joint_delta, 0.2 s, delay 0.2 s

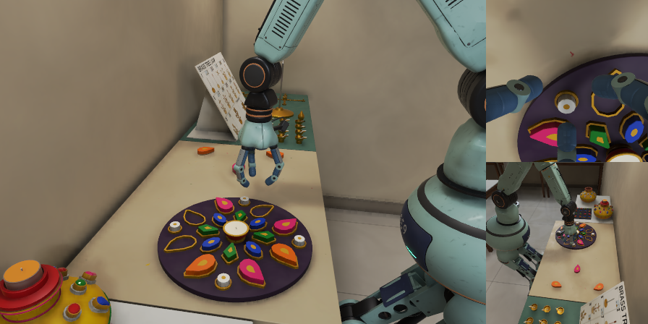R joints 14 26 118 6 27 -128, 392 -101 833, 0 1 -100, -33 94 1, 48, tips 0 -31 146, 28 16 146, -28 16 147. Torso joints 249. Base. Camera 350 611 1209, 10 -90 -43, -99 -12 3

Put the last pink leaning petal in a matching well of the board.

R607572353512576361499t500500500i500500500m501500500 B500500500
